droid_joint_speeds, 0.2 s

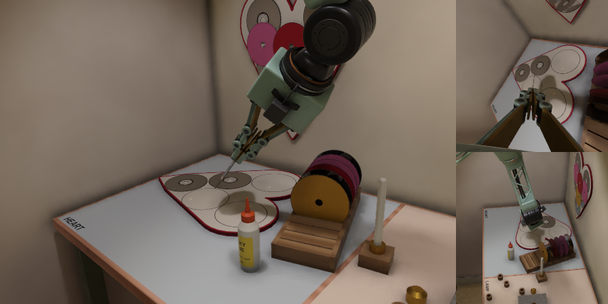R joints 6 47 118 -104 -46 82, 728 166 159, 8 69 -72, 41 -68 -60, 0. Torso joints 230. Camera 192 -330 411, 67 67 -32, 69 -72 -6

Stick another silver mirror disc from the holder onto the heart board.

[-0.15, 0.00, 0.20, 0.63, 0.11, 0.19, 1.00, 0.000]
